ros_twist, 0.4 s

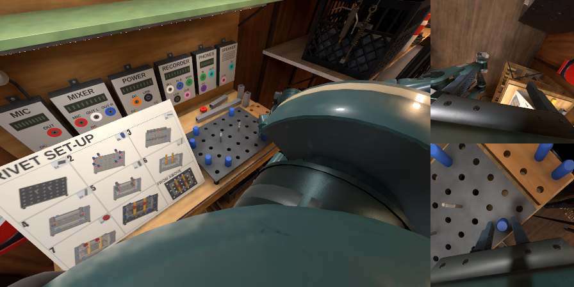R 243 -548 77, 27 -22 -94, -64 -76 0, 37. L 273 309 213, 1 -1 -100, 100 -7 1, 110. Base. Head -49 48. Camera 81 -59 550, 44 -50 -75, -75 -66 0

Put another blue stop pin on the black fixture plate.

right_twist: {linear: {x: -0.005, y: -0.039, z: 0.094}, angular: {x: 0.10, y: 0.04, z: -0.14}}
right_gripper: {position: 0.038}
left_twist: {linear: {x: 0.000, y: 0.000, z: 0.000}, angular: {x: 0.00, y: 0.00, z: 0.00}}
left_gripper: {position: 0.110}
cmd_vel: {linear: {x: 0.000, y: 0.000}, angular: {z: 0.000}}
head: {pan: 0.00, tilt: 0.00}
